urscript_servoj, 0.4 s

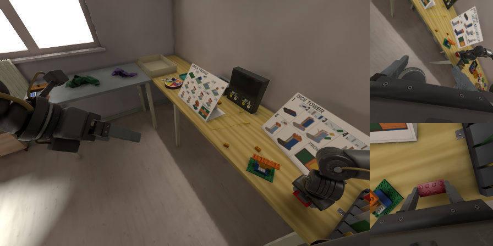R joints 80 82 -119 127 -69 -44 29, 278 -550 63, 11 -35 -93, -96 -28 0, 62. L joints 163 29 -147 144 -5 3 -9, 382 98 449, 30 -60 -74, -51 -76 41, 110. Torso joints 777. Base. Camera 132 -15 699, 73 -13 -67, -18 -98 0
servoj([1.3900, 1.4234, -2.0793, 2.2209, -1.2025, -0.7608, 0.5143]) # right
rq_move(111) # right
servoj([2.8457, 0.5128, -2.5602, 2.5111, -0.0939, 0.0550, -0.1630]) # left
rq_move(0) # left
set_torso([0.777])
set_base([0.000, 0.000, 0.0000])

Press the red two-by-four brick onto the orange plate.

servoj([1.6471, 1.3309, -2.1105, 2.3255, -1.4693, -0.7029, 0.5872]) # right
rq_move(134) # right
servoj([2.8485, 0.5143, -2.5606, 2.5073, -0.0942, 0.0620, -0.1624]) # left
set_torso([0.775])
set_base([0.000, 0.000, 0.0002])
